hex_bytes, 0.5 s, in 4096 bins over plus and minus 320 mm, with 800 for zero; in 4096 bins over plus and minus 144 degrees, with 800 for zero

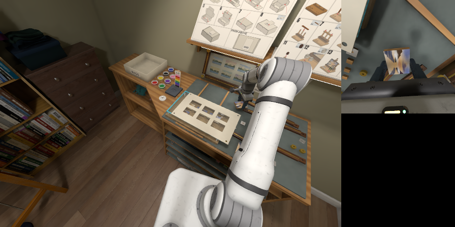R 493 638 592, 20 98 2, -6 0 100, 57. Base. Camera 1526, 0 78 62, 100 0 0

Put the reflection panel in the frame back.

5FC55F8558517FC9888DD800800800
